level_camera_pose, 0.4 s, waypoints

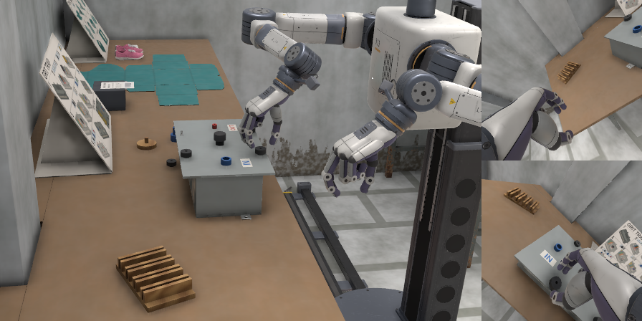R 68 600 1491, -1 100 -1, -94 -1 -34, 42, tips 15 18 125, 24 76 125, 7 76 125, -10 40 66, -21 39 60. L 222 533 1100, 0 100 0, 99 0 17, 42, tips 15 -18 124, 24 -76 126, 7 -75 126, -10 -40 66, -22 -40 59. Base. Camera 752, 1 40 92, 100 -3 0
R517650623499600499406499466042t500500500i500500500m500500500r500500500l500500500 L556633525500600500599500517042t500500500i500500500m500500500r500500500l500500500 B500500500

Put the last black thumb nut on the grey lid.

R517648623499600500406499466042i499501501m500499500l501500499 L555633525500600500599500517042r500501499l500500499
